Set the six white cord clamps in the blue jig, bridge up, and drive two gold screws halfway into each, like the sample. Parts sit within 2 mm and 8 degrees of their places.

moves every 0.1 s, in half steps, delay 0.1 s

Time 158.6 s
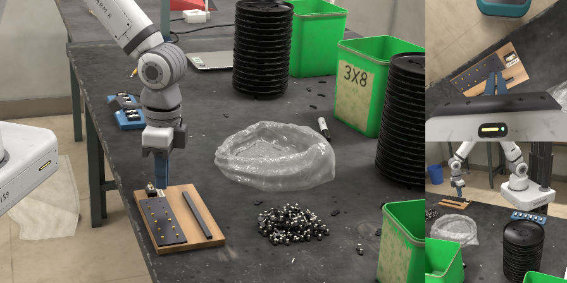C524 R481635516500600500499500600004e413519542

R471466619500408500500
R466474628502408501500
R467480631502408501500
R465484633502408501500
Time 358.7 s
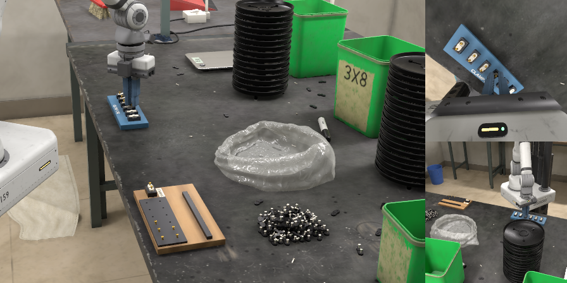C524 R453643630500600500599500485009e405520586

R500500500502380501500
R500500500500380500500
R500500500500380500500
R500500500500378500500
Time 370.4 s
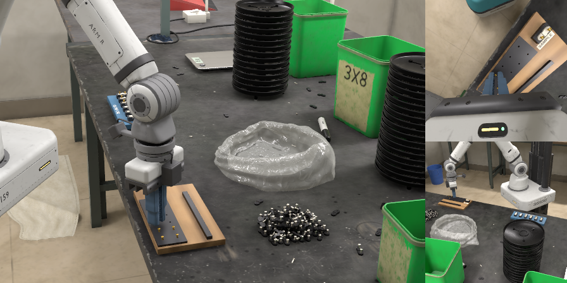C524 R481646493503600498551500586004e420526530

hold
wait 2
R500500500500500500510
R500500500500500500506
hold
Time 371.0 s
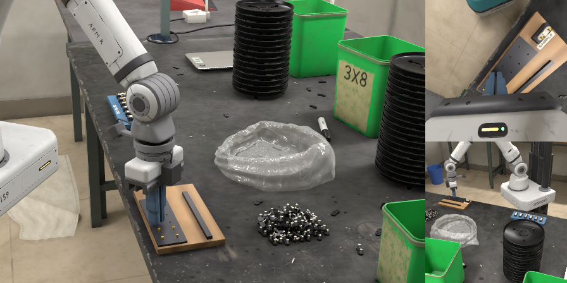C524 R481646493503600498551500586011e420526530

hold
hold
R498500499
hold
hold
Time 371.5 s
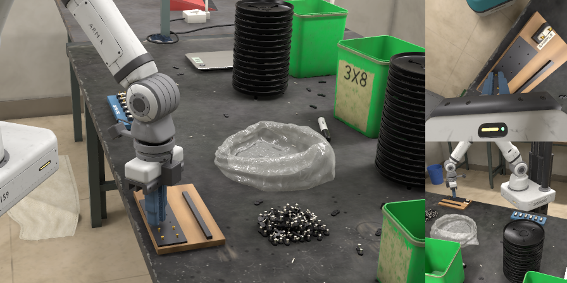C524 R481646493503600498551500586009e420526530

R500500500500500500497
hold
hold
hold
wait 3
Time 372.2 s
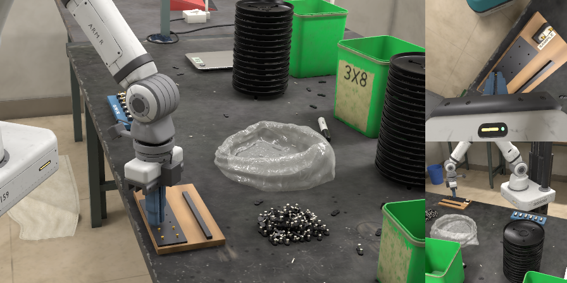C524 R481646493503600498551500586004e420526530

hold
hold
R500500500500500500496
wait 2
R500500500500500500509
hold
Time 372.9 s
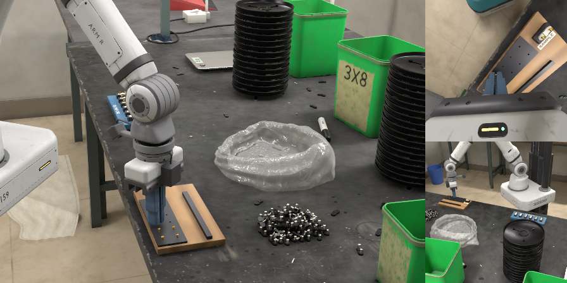C524 R481646493503600498551500586004e420526530

hold
R500486500500500500505
R499470504500492500500
R495454519502462501500
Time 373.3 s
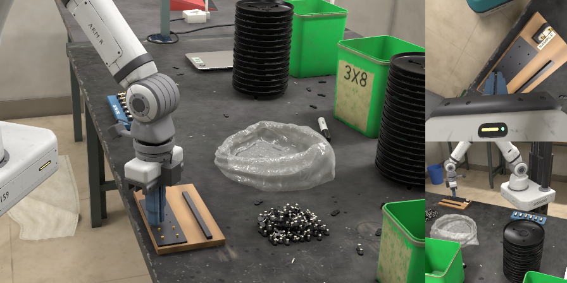C524 R481644493503600498551500586004e418525531

R491448541502428501500
R482450572500412500500
R475458597500408500500
R472466618502408501500
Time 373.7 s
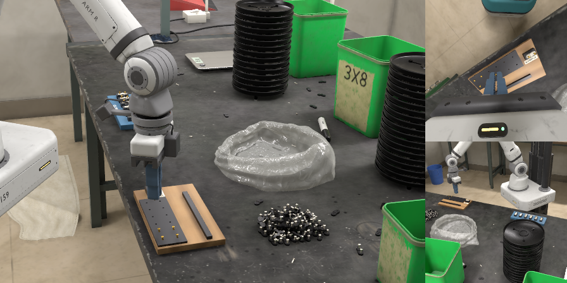C524 R478634505503600499502501600004e409518540

R470472626502408501500
R469478631502406501500
R469484631502406501500
R469490631502408501500
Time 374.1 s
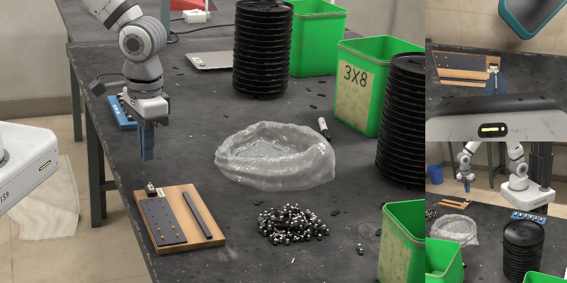C524 R472628531502600501438501578004e398514551

R468492632502408501500
R468494632502408501500
R468496632502408501500
R468498632502408501500
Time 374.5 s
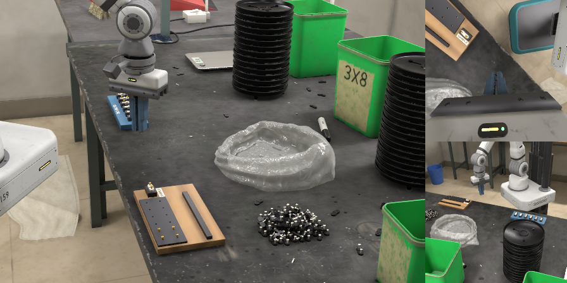C524 R466627559501600501403500522004e391512558

R470502634500408500500
R470506634500408500500
R470508634502406501500
R469510631502406501500
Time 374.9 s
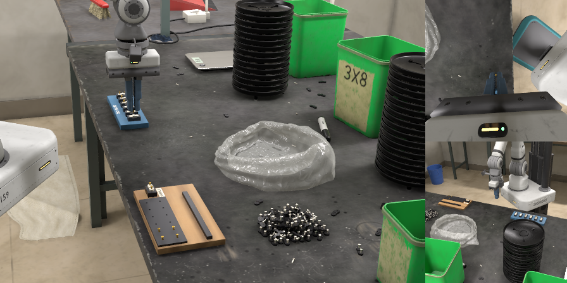C524 R459627587500600500410500456004e390512563

R472512625502408501500
R475514614502408501500
R478518604502408501500
R481522589503408500500
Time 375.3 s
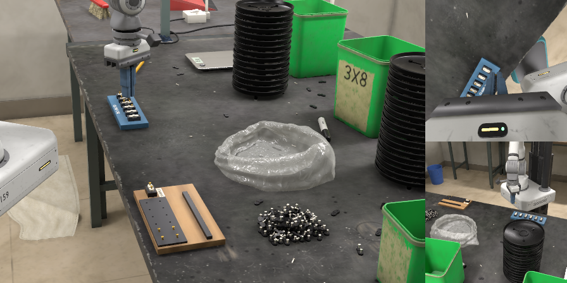C524 R453630612500600499458499409004e395514572

R485524575503408500500
R489526557502408501500
R491526544502412501500
R495522526502430501500
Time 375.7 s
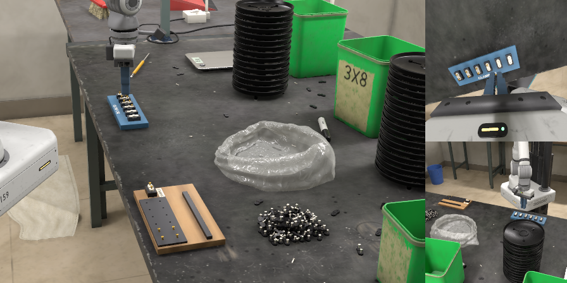C524 R450635627500600499524499403004e399516580

R499518512501452498500
R499510504501476498500
hold
hold
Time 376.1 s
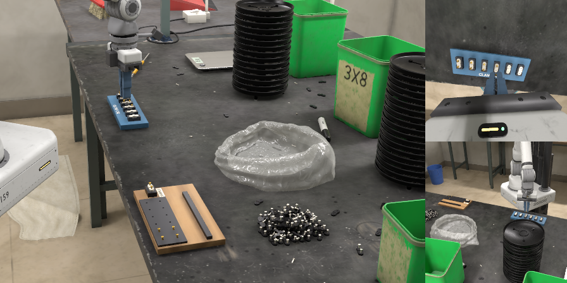C524 R449638629501600500552500415004e400517582

hold
R501506498499500502490
R500512500
R500516500500500500500
R500512500
